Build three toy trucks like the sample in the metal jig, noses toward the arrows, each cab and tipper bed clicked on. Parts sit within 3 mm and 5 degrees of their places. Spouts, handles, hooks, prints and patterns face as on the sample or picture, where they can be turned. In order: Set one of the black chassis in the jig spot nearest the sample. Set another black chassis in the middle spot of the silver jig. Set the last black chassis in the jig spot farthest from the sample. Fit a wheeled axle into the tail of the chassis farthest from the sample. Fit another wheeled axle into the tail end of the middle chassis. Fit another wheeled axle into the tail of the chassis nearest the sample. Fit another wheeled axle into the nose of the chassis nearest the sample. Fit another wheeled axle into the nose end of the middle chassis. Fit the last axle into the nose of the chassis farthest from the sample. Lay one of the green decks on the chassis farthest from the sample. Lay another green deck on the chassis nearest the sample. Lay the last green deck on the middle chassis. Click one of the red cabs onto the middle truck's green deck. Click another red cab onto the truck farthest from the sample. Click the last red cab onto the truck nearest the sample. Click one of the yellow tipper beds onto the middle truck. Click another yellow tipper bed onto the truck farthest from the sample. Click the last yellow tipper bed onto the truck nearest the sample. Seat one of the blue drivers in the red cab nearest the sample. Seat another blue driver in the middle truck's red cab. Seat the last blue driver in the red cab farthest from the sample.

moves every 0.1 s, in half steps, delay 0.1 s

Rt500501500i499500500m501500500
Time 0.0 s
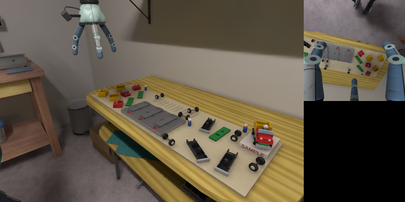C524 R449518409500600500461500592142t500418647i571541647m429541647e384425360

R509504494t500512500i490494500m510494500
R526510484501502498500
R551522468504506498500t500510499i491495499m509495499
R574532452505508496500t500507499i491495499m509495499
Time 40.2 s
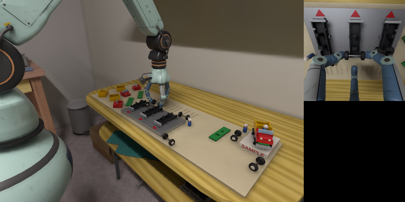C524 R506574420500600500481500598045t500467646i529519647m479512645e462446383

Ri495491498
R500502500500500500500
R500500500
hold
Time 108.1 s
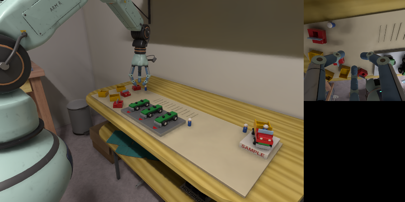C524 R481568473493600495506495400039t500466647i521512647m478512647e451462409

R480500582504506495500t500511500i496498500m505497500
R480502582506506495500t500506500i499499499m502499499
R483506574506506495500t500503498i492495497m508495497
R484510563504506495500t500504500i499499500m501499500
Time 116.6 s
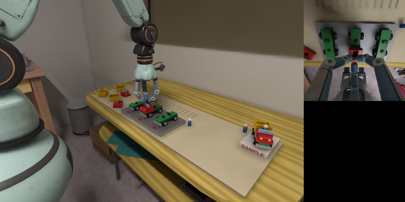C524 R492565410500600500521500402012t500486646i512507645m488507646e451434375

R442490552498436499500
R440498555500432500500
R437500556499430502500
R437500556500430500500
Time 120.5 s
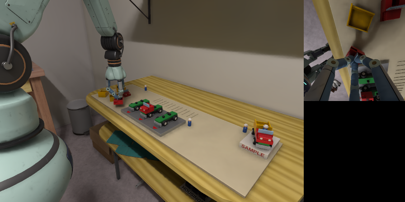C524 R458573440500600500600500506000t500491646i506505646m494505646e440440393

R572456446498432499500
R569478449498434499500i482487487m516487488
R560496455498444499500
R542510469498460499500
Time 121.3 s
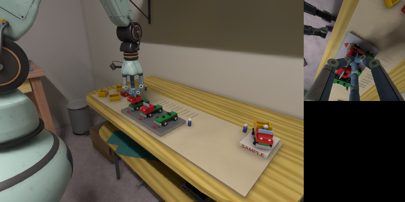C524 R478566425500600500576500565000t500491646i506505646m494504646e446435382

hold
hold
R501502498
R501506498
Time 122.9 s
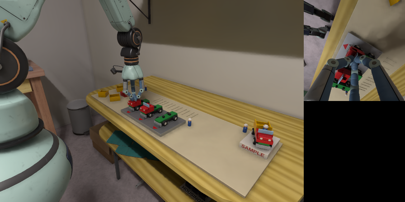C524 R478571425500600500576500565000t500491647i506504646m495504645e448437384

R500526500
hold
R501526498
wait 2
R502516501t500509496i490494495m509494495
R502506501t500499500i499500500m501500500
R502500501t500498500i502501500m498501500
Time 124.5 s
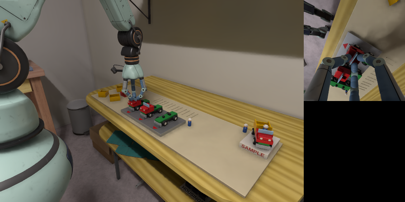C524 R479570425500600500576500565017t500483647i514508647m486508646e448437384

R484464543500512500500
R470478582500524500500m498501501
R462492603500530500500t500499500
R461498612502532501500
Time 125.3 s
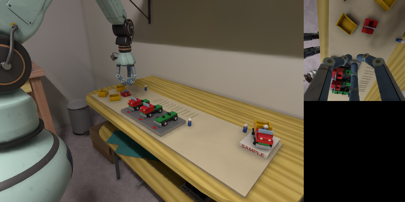C524 R467563459500600500593500537015t500484646i513507646m487508646e442444397

R469534584502524501500
R479540559500518500500
R490532530
R497520510503502500500
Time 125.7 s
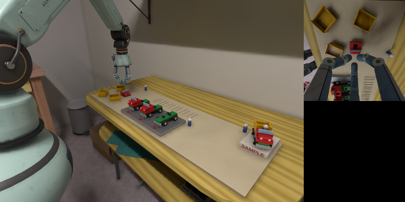C524 R461569477500600499598500519015t500484646i513507646m487508646e440456410

R500510500
hold
hold
hold
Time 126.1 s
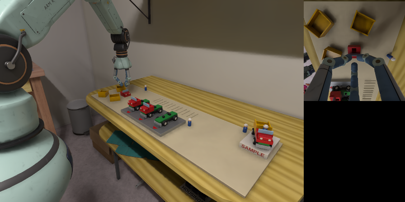C524 R460572478500600500598500519015t500484646i513507646m487508646e440458411

R500512497
R501526496
R500534497
R500534500
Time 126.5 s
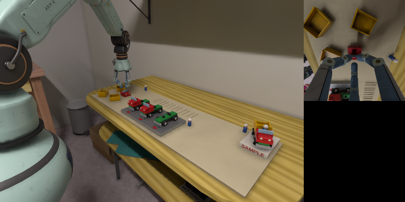C524 R460575478500600500598500519015t500484646i513507646m487508646e440459412

R501526498
R501516498
R500506500
hold
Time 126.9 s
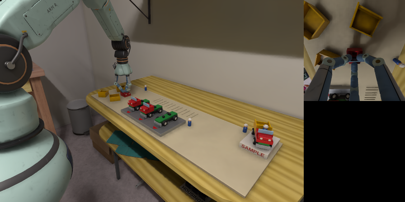C524 R461580478500600500598500519015t500484646i513507646m487508646e441462414

hold
Rt500505500i496498500m504498500
hold
Rt500505500i496498500m504498500
Rt500505500i495498500m504497500
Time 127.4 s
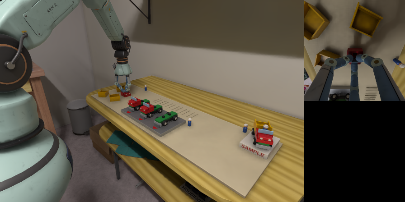C524 R460580478500600500598500519008t500488647i511506647m490506647e441462414

Rt500505500i495498500m500499500
Rt500501500i495497500
Rt500502499i497499499m503498499
Rt500508496i491495494m511494494
Rt500514492i484491488m518490489
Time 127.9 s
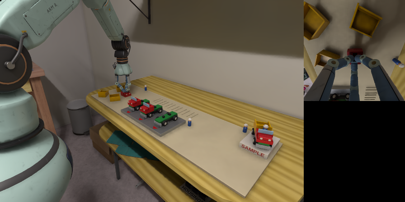C524 R461580478500600500598500519005t500490647i508505648m489506647e441462414

Rt500517490i479488485m522488485
R501488498500502500500t500515491i481489486
R503466492500504500500t500510495i487493492m515491491
R513446475500512500500
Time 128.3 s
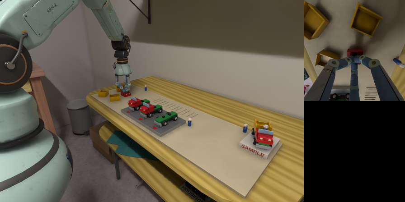C524 R461579478500600500598500518000t500493646i506503646m491505646e441461414

R528432451500526500500i487494492
R541432431499538502500
R544444419499544502500t500511494i486493491m517491490
R549456412500546500500t500513493i484492490m519490488
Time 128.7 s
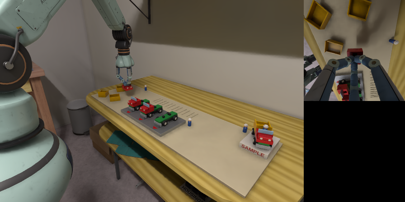C524 R466566468500600500600500501000t500493646i506503646m491505647e442450404

R551466409498548499500t500514492i482491488m520489486
R553474407497550500500t500515491i481491487m521488485
R553480407499550502500
R554484406500550500500
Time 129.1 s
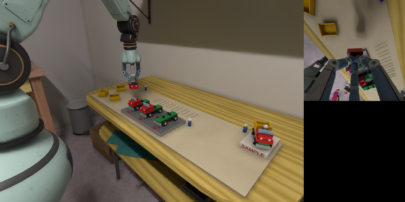C524 R476558448500600500594500465000t500493646i506503646m492505647e444440390

R552490404498550499500t500513493i483492489m519489487
R551494406497550500500t500514491i481491487m521488485
R553496407497550500500
R554500408498548499500
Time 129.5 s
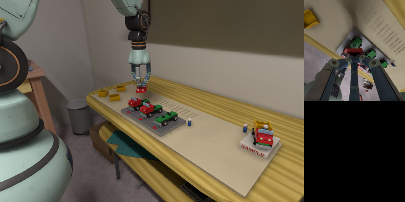C524 R487556428500600501574501433000t500493646i506503646m491505647e447434379

R553502407498548499500t500514492
R551510406498550499500
R553520407498550499500
R546530420500542500500
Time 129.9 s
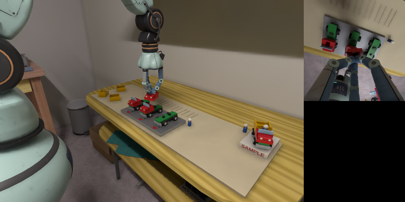C524 R499557407500600500544500410000t500493646i506503646m492505647e450432370

R536540437500534500500
R522540459498522499500
R510528483t500512493i484493490m519489487
R502514497t500510495i486495492m517490489
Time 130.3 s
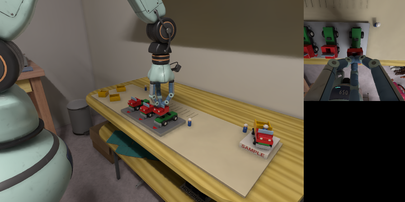C524 R507564393500600501519501402000t500493646i506503646m492505647e457435368

Rt500509495i487495492m516490489
hold
hold
R499502502500502500500
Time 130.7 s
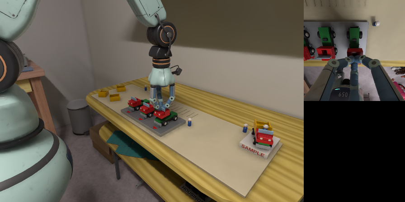C524 R507566392500600500519500402000t500493646i506503646m491505647e458435368

R496506502500504500500
R497514500
R500518500
R500514500
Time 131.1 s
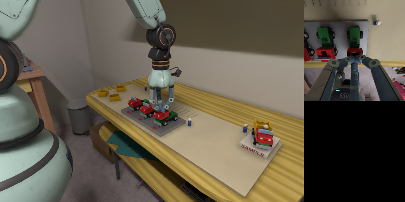C524 R506568393500600500517500401000t500493646i506503646m491505647e459436369

R500508500
Ri487496493m517491489
hold
hold
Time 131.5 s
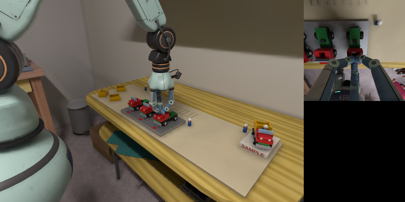C524 R506570393500600500517500401000t500493646i507504646m491505647e460437369

R500506500
R500512500
R500516500t500511494i486495492m518490488
R498520499t500512493i484495491m520489486
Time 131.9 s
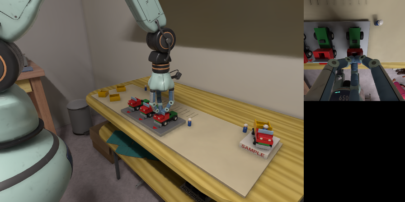C524 R507570393501600500517500401000t500493646i506504646m491505647e461437370

R498524499t500514492i482490487
R498526499i481489487m520488486
R498526499t500514492
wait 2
R501516498t500507496i490494494m511494494
R500506500t500500501i499500500m501500500
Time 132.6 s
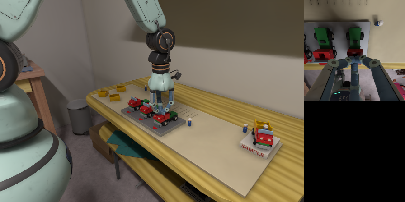C524 R507571393501600501517501402000t500494645i506504645m492505646e461438370

R500500500t500498500i502501500m498501500
R500496500t500496500i503502500m497502500
R500496500t500493500i505504500m495503500
Rt500492500i507505500m495503499
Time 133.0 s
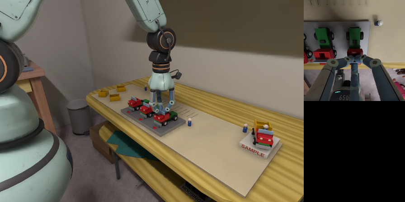C524 R507570393500600500517500401005t500491646i508504646m489506647e460437370

Rt500494501i505503501m497501500
Rt500498501m499500500
R500496500t500499500
R500476500t500505498i494497497m506497497
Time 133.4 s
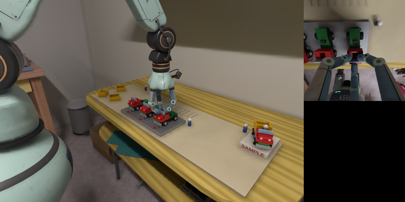C524 R507570393500600500517500401017t500483646i514508646m485509646e460437369

R496458505500496500500t500501500i499500500m501500500
R481464533500478500500t500505498i494496497m506497497
R462480566499456502500t500509496i489494494m511494494
R452492586499446502500t500498501i502501501m499501501
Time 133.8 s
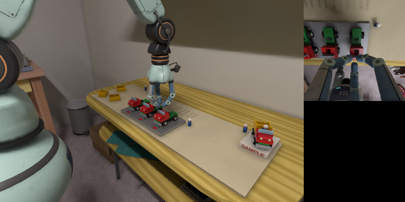C524 R505563396500600500524500403011t500486646i511507645m488507645e456434368

R451498588500444500500
R452502586500442500500t500494503
R451500588502442501500
R451500588502442501500
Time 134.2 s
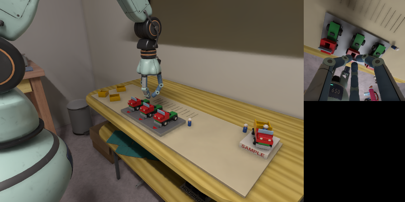C524 R495562415500600499562499421013t500485646i512507646m488507646e452435376

R451500588502444501500
R449502587502442501500
R451502585500442500500
R452500586500444500500
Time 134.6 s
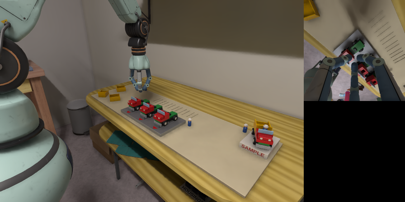C524 R484562434500600500589500455014t500485647i513508646m487508646e448438385

R451500588502444501500
R449500587502444501500
R451500585502444501500
R452500586502442501500
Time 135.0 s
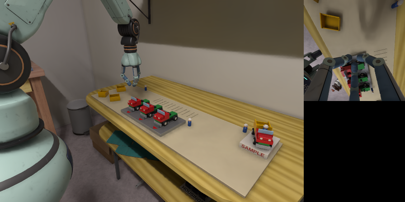C524 R474562453500600499600500497014t500485647i513508646m487508646e444443394

R452502586500442500500
R452506586500444500500
R452510586502444501500
R452520586503444500500
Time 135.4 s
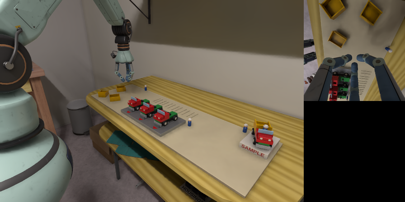C524 R463563472500600499592500539014t500485647i513508646m487508646e440450405

R454530580503446500500
R462542566500456500500
R473546547500470500500
R487536525502484501500
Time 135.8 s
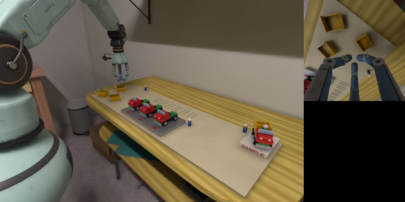C524 R454569489500600499570500571014t500485647i513508646m487508646e436463416

R496522509
R500510500
hold
hold
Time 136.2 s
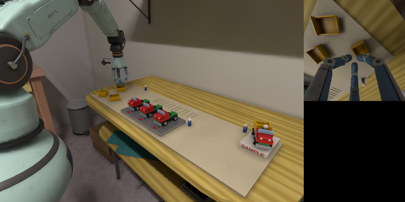C524 R452574492500600500565500576014t500485647i513508646m487508646e436468420

R498514499500502500500
R497528498500504500500
R496534499501504498500
R496532499
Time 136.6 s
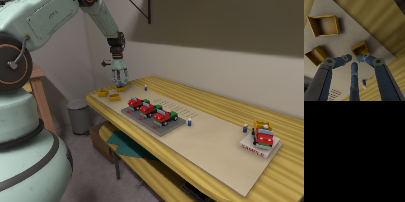C524 R452577492500600500566500575014t500485647i513508646m487508646e436469420

R498526499500502500500
R500514500
R500506500
R500502500
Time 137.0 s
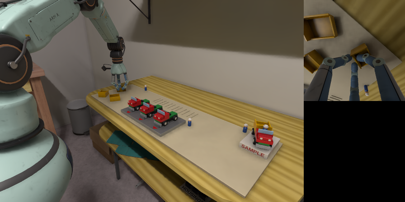C524 R451583492500600500567500574014t500485647i513508646m487508646e436472422

hold
hold
Rt500505500i496498500m503498500
hold
Rt500505500m503498500
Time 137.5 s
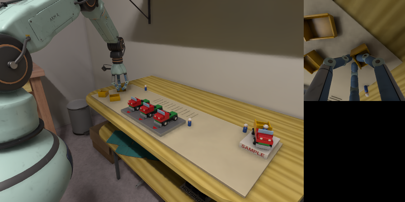C524 R451583492500600500567500574011t500487647i512507646m488507646e436472422

Rt500505500i496498500m504497500
Rt500505500i501500500
Rt500500499i501500500m504497500
Rt500499499m505497500
